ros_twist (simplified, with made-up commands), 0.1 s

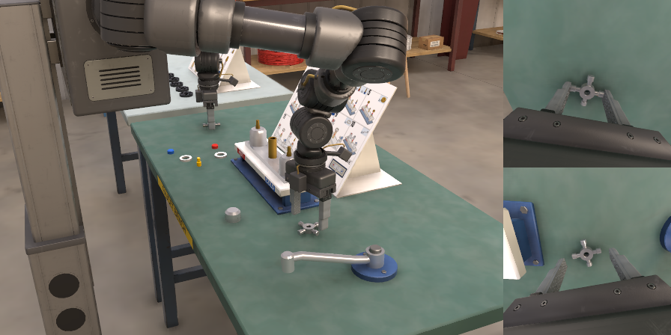R 410 -200 898, 0 0 -100, 29 -96 0, 77. L 406 530 874, 0 0 -100, -24 -97 0, 57. Base. Camera -69 -1150 1505, 31 85 -42, 94 -35 -2

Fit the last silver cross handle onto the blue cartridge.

right_twist: {linear: {x: 0.000, y: 0.000, z: 0.000}, angular: {x: 0.00, y: 0.00, z: 0.00}}
right_gripper: {position: 0.078}
left_twist: {linear: {x: 0.001, y: -0.022, z: 0.050}, angular: {x: 0.00, y: 0.00, z: 0.00}}
left_gripper: {position: 0.047}
cmd_vel: {linear: {x: 0.000, y: 0.000}, angular: {z: 0.00}}
